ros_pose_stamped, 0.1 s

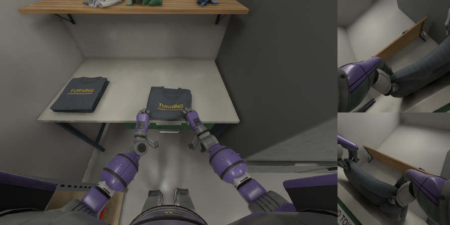R 462 -86 867, 74 36 -57, 52 25 82, 5, tips 15 38 124, 19 60 126, 5 57 125, -12 52 122. L 462 127 866, 82 0 -58, -58 0 -82, 2, tips 16 -39 123, 21 -58 126, 3 -56 126, -13 -52 122. Base. Head 0 54. Camera 77 0 1423, 58 0 -81, 0 -100 0
right_pose: {position: {x: 0.4620, y: -0.0863, z: 0.8668}, orientation: {x: 0.470, y: 0.752, z: 0.391, w: 0.245}}
right_gripper: {position: 0.0052}
right_thumb: {thumb_x: 0.0154, thumb_y: 0.0384, thumb_z: 0.1237}
right_index: {index_x: 0.0188, index_y: 0.0601, index_z: 0.1255}
right_middle: {middle_x: 0.0047, middle_y: 0.0571, middle_z: 0.1254}
right_ring: {ring_x: -0.0124, ring_y: 0.0517, ring_z: 0.1215}
left_pose: {position: {x: 0.4617, y: 0.1271, z: 0.8656}, orientation: {x: -0.628, y: 0.627, z: -0.324, w: 0.327}}
left_gripper: {position: 0.0025}
left_thumb: {thumb_x: 0.0157, thumb_y: -0.0392, thumb_z: 0.1232}
left_index: {index_x: 0.0213, index_y: -0.0578, index_z: 0.1258}
left_middle: {middle_x: 0.0031, middle_y: -0.0556, middle_z: 0.1261}
left_ring: {ring_x: -0.0134, ring_y: -0.0521, ring_z: 0.1225}
base: {forward: 0.0000, left: 0.0000, turn_left: 0.000}
head: {pan: 0.002, tilt: 0.950}

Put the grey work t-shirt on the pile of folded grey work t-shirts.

right_pose: {position: {x: 0.4729, y: -0.0863, z: 0.8853}, orientation: {x: 0.478, y: 0.763, z: 0.369, w: 0.231}}
right_gripper: {position: 0.0000}
right_thumb: {thumb_x: 0.0192, thumb_y: 0.0666, thumb_z: 0.1102}
right_index: {index_x: 0.0195, index_y: 0.0412, index_z: 0.1182}
right_middle: {middle_x: 0.0045, middle_y: 0.0475, middle_z: 0.1206}
right_ring: {ring_x: -0.0120, ring_y: 0.0488, ring_z: 0.1200}
left_pose: {position: {x: 0.4728, y: 0.1271, z: 0.8847}, orientation: {x: -0.637, y: 0.637, z: -0.305, w: 0.308}}
left_gripper: {position: 0.0000}
left_thumb: {thumb_x: 0.0187, thumb_y: -0.0666, thumb_z: 0.1104}
left_index: {index_x: 0.0200, index_y: -0.0402, index_z: 0.1183}
left_middle: {middle_x: 0.0046, middle_y: -0.0438, middle_z: 0.1201}
left_ring: {ring_x: -0.0123, ring_y: -0.0494, ring_z: 0.1216}
base: {forward: -0.0001, left: -0.0002, turn_left: 0.000}
